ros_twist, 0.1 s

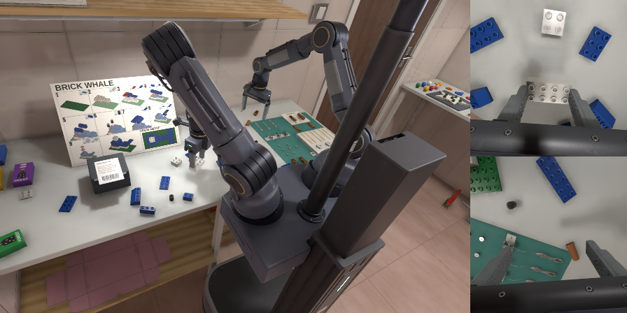R 541 -139 922, 0 0 -100, 90 43 -1, 103. L 371 210 867, 0 0 -100, 58 -81 0, 57. Base. Camera -347 538 1551, 64 -44 -63, -47 -87 13

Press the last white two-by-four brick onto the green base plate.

right_twist: {linear: {x: 0.000, y: 0.000, z: 0.000}, angular: {x: 0.00, y: 0.00, z: 0.00}}
right_gripper: {position: 0.103}
left_twist: {linear: {x: -0.052, y: -0.165, z: 0.050}, angular: {x: 0.00, y: -0.02, z: 1.20}}
left_gripper: {position: 0.044}
cmd_vel: {linear: {x: 0.000, y: 0.000}, angular: {z: 0.00}}
